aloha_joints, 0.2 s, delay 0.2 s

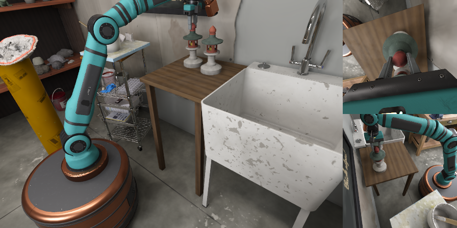R joints 9 25 54 3 101 77, 880 -114 1076, 0 5 -100, 100 8 0, 37. Camera -43 -983 1326, 52 64 -57, 74 -67 -7
[0.151, 0.442, 0.940, 0.049, 1.766, 1.345, 0.33]

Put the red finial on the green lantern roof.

[0.152, 0.442, 0.940, 0.050, 1.768, 1.345, 0.53]
